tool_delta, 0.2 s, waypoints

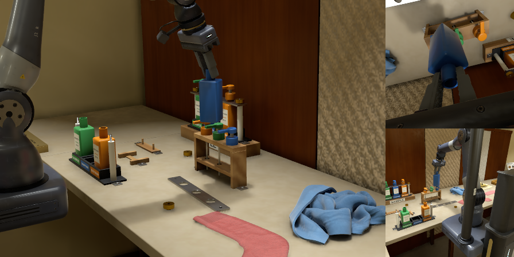R 38 244 1586, 31 93 19, -54 1 84, 23. Base. Camera 549, -1 24 97, 100 3 0

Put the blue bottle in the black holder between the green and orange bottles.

R522539491488500468496 B500500500
